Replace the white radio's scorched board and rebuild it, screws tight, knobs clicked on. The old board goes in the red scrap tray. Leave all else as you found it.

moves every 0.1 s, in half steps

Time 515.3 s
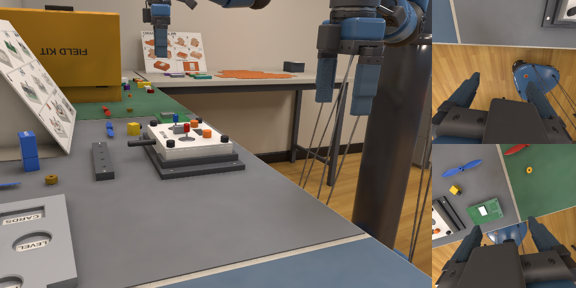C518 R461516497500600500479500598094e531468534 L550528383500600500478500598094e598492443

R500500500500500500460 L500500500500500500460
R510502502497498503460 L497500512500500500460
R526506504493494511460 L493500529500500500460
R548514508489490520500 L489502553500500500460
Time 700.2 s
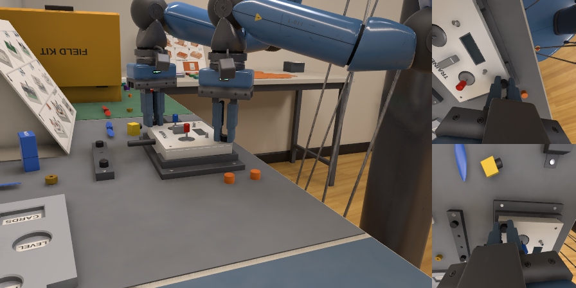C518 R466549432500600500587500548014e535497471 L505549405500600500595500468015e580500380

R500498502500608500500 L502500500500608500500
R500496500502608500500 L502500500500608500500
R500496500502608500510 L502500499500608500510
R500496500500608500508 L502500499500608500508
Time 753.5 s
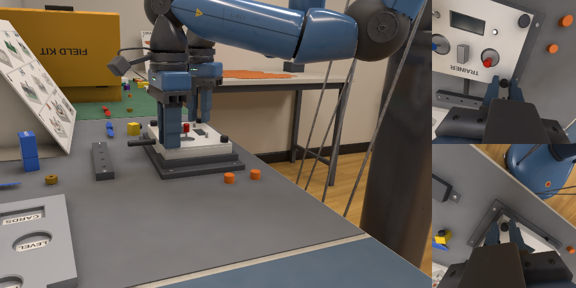C518 R491549441500600500595500469022e557500484 L480549396500600500551500414022e559497383

R500500500500392500500 L500500500500392500500
R500500500500392500500 L502500500500392500500
R500500500500392500500 L500500500500392500500
R500500500500392500500 L500500500500394500500
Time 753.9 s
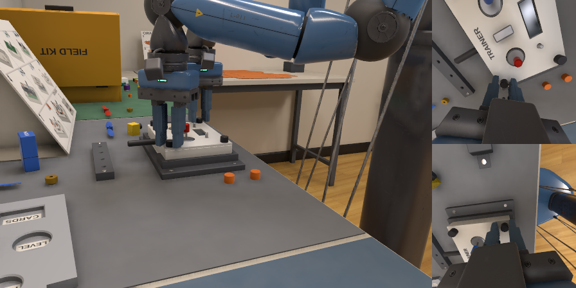C518 R491549441500600500587500550022e557501484 L480549396500600500598500480022e558497383

R502500500500392500500 L500498500500394500500
R502498500500394500500 L500498500500392500500
R500498500500394500500 L500500500500392500500
R500500500500392498500 L500500500500392500500
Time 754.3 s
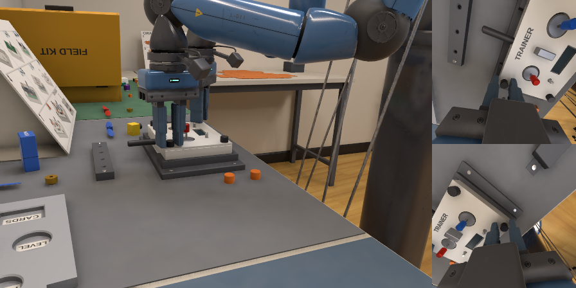C518 R491549441500600500522500598022e558500484 L480549396500600500581500558022e558497383

R500500500500392498500 L500500500500392500500
R500500500500392500500 L500500500500392500500
R500500500500392500500 L500500500500394500500
R500498500500392500500 L502498500500394500500
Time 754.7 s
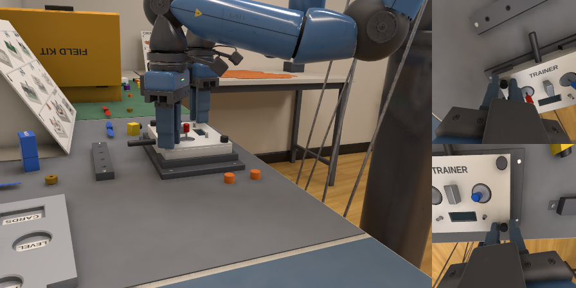C518 R491549441500600500443500582022e558501484 L480549396500600500512500599022e558497383

R500498500500394500500 L502498500500392500500
R500500500500394500500 L500500500500392500500
R500500500500392500500 L500500500500392500500
R500500500500392500500 L500500500500392500500
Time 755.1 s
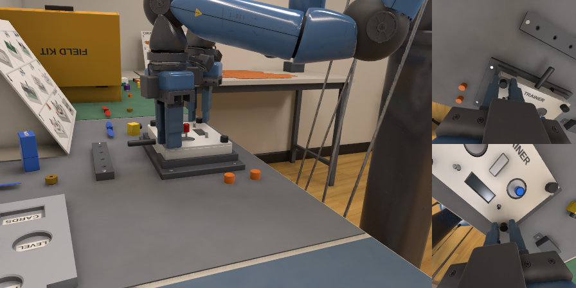C518 R491549441500600500401500513022e558501484 L480549396500600500435500576022e558497383

R502500500500392500500 L500500500500394500500
R502500500500392500500 L500498500500392502500
R500498500500392500500 L500498500500392502500
R500498500500392500500 L502500500500392500500
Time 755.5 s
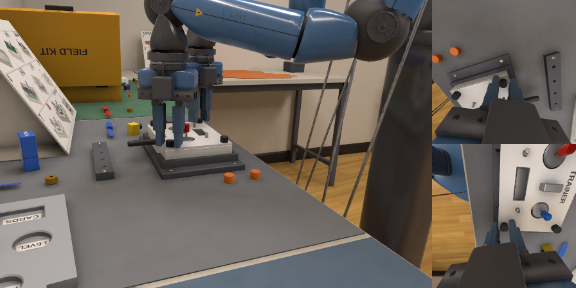C518 R491548441500600500423500436022e558500484 L480549396500600500400500503022e558497383

R500500500500394500500 L500500500500392500500
R500500500500392500500 L500500500500392500500
R500500500500392500485 L500500500500392500486
R500500500500394500500 L500500500500394500500
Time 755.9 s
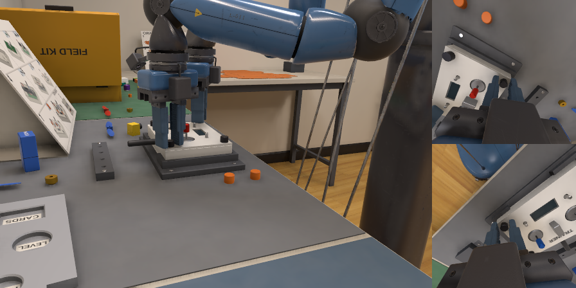C518 R491549441500600500495500400022e558501484 L480549396500600500430500428022e558497383

R500500500500400500500 L500498500500400502500
R500498500500438500500 L500498500500438502500
R500498500500478500500 L500498500500480500500
hold
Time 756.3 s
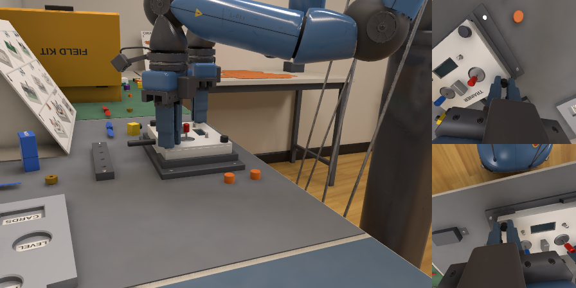C518 R491549441500600500533500406014e558501484 L480549396500600500462500408015e558497383

hold
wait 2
R502498500500546500500 L500498498500546500500
R502498500500592500500 L500498498500592500500
R502498500500608500500 L500498498500606500500
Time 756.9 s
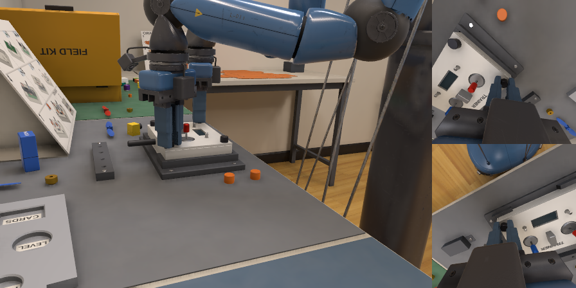C518 R491549441500600500499500400014e558501484 L480549396500600500432500426015e558497383

R500498500500604500500 L500498498500602500500
R500498500500578500500 L500498498500578500500
R500498500500550500500 L500498498500550500500
R500500500500482500500 L500500500500482500500
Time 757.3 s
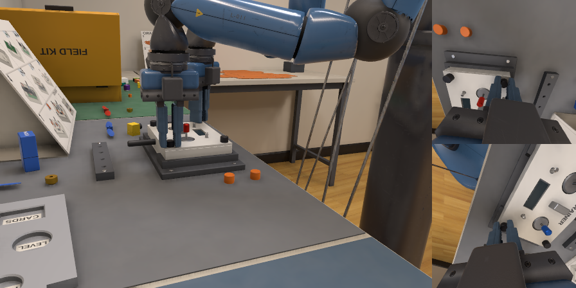C518 R491549441500600500443500418014e558501484 L480549396500600500403500476015e559497383

hold
hold
hold
hold
R500500500500542500500 L500500500500542500500
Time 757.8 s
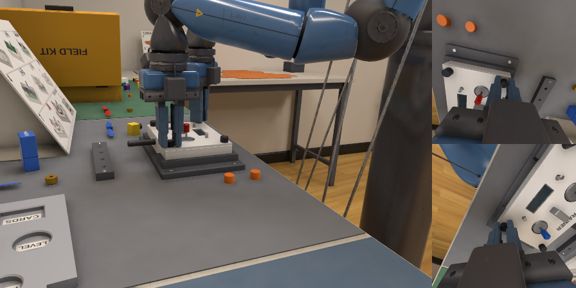C518 R491549441500600500456500410014e557500484 L480549396500600500408500462015e559497383

R500500500500584500500 L500500500500584500500
R500500500500598500500 L500500500500598500500
R500500500500592500500 L500500500500594500500
R500500500500568500500 L500500500500570500500
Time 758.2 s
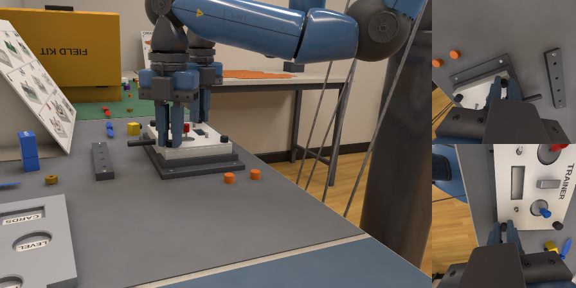C518 R491549441500600500410500457014e558500484 L480549396500600500404500528015e559497383

R500500500500466500500 L500500500500464500500
hold
hold
hold
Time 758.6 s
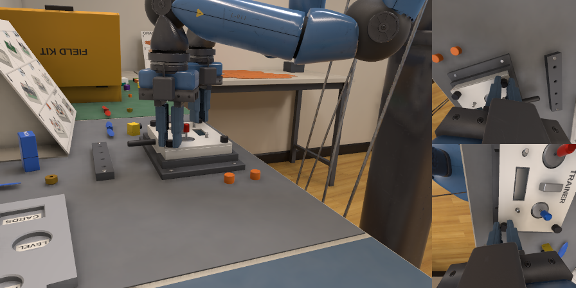C518 R491549441500600500417500444014e558500484 L480549396500600500401500513015e559497383

hold
R500500500500546500500 L500500500500546500500
R500500500500590500500 L500500500500590500500
R500500500500602500500 L500500500500604500500
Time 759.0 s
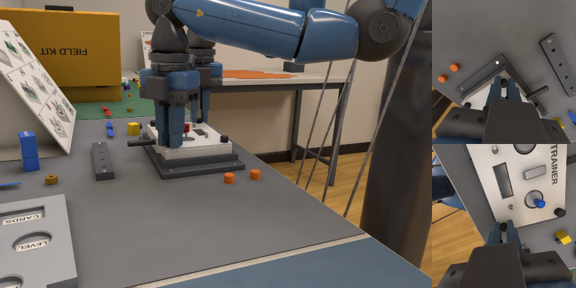C518 R491549441500600500401500485014e558501484 L480549396500600500416500554015e559497383

R500500500500464500500 L500500500500464500500
hold
hold
hold
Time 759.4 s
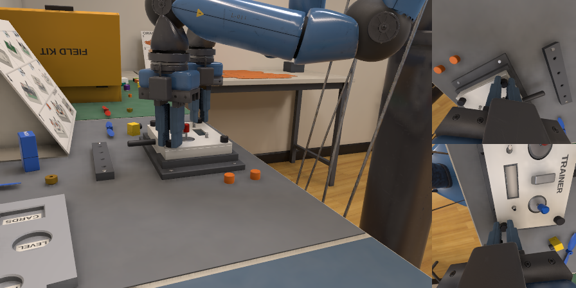C518 R491549441500600500408500460014e558501484 L480549396500600500405500530015e559497383

hold
R500500500500544500500 L500500500500544500500
R500500500500586500500 L500500500500586500500
R500500500500598500500 L500500500500598500500
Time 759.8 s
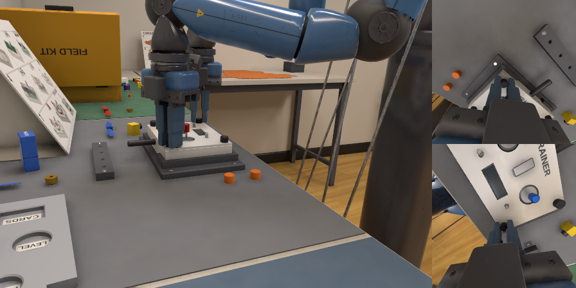C518 R491549441500600500400500501014e558501484 L480549396500600500426500567015e559497383

R500500500500466500500 L500500500500466500500
hold
hold
hold
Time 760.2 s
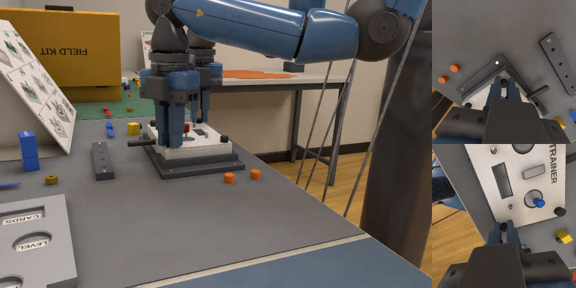C518 R491549441500600500403500477014e558500484 L480549396500600500412500547015e559497383

hold
R500500500500546500500 L500500500500546500500
R500500500500592500500 L500500500500592500500
R500500500500606500500 L500500500500606500500
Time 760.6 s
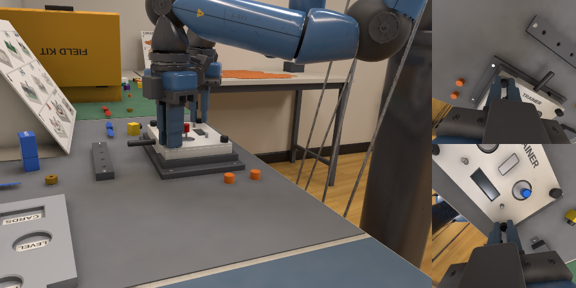C518 R491549441500600500402500522014e558501484 L480549396500600500441500581015e559497383

R500500500500606500500 L500500500500606500500
R500500500500606500500 L500500500500606500500
R500500500500606500500 L500500502500606500500
R500500500500606500500 L500500502500606500500
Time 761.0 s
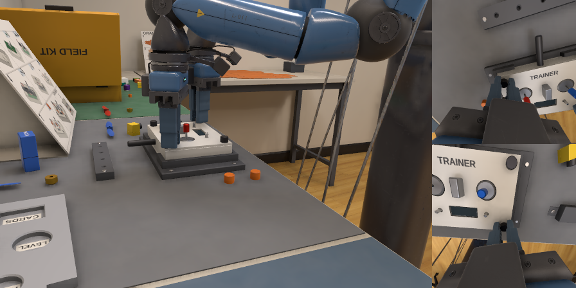C518 R491549441500600500449500586014e558500484 L480549395500600500518500598015e559497383

R500500500500606500500 L500500502500606500500
R500500500500608500500 L500500502500608500500
R500500500500608500500 L500500502500608500500
R500500500500606500500 L500500502500606500500
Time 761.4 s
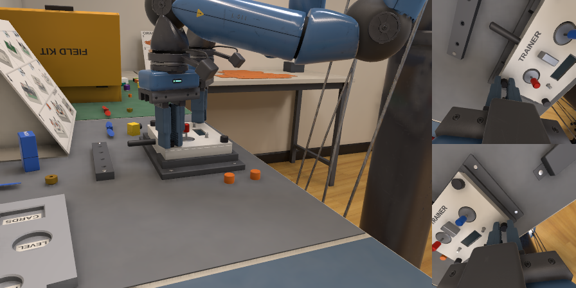C518 R491549441500600500518500598015e558501484 L480549395500600500579500562015e559497383

R500500500500608500500 L500500502500606500500
R500500500500608500500 L500500502500608500500
R500500500500600500500 L501500502500600500500
R500498500500564500500 L502500500500562500500
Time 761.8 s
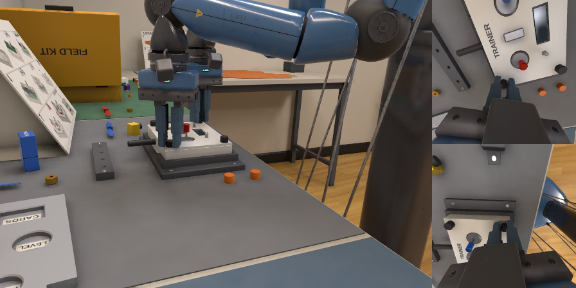C518 R491549441500600500586500551015e558501484 L480549396500600500598500482015e559497383

L502500500500522500500
hold
hold
R498498500500536502500 L500500500500536500500
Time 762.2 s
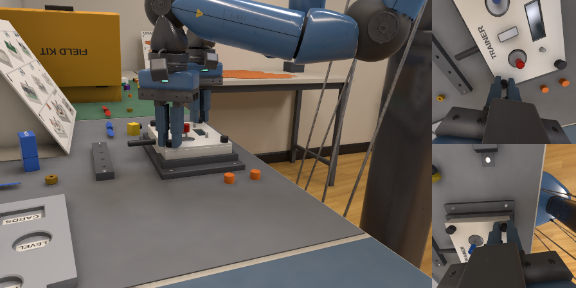C518 R491549442500600500590500544015e558501484 L480549396500600500597500474014e559497383

R498498500500570502500 L500500500500570500500
R500498498500582500500 L500498500500580500500
R499500498500582500500 L500498500500582500500
R498500500500582500500 L500500500500582500500
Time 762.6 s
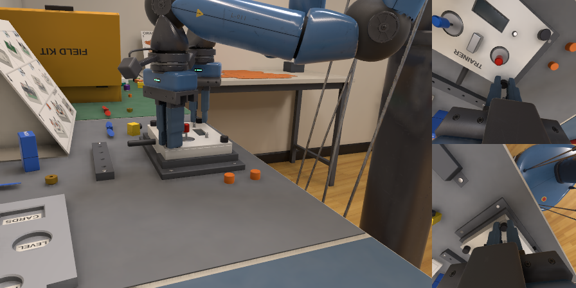C518 R491549441500600500599500485015e558501484 L480549396500600500564500423015e559497383

R500500500500582500510 L500500500500582500510
R500500500500582500508 L500500500500582500508
R500500500500570500500 L500500500500568500500
R500500502500502500500 L500500500500502500500
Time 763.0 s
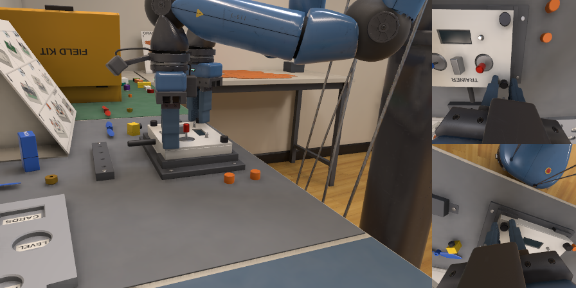C518 R491549441500600500579500439023e558500484 L480549396500600500519500402023e559497383

R500500500500430500500 L500498500500430500500
R502500500500398500500 L500498500500398502500
R502498500500392500500 L500500500500392502500
R500498500500392500500 L500500500500392500500
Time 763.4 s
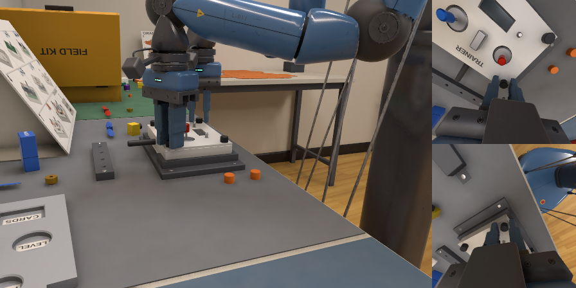C518 R491549441500600500599500510023e558500484 L480549396500600500582500442023e559497383

R500500500500392500500 L500500500500392500500
R500500500500392500500 L500500500500392500500
R500500500500392500500 L500500500500392500500
R500500500500392500500 L500498500500392500500
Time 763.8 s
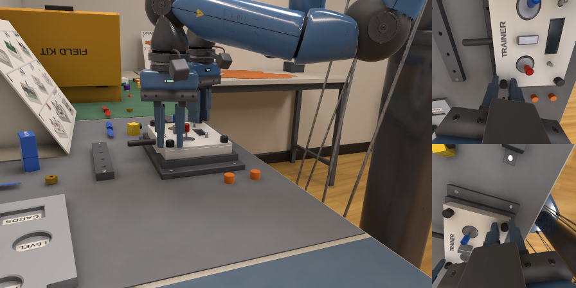C518 R491549441500600500559500580023e558501484 L480549396500600499598500521023e559497383

R500500500500394500500 L500498500500394500500
R500498500500394500500 L500500500500394500500
R500498500500392500500 L500500500500392500500
R500500500500392500500 L500500500502392500500
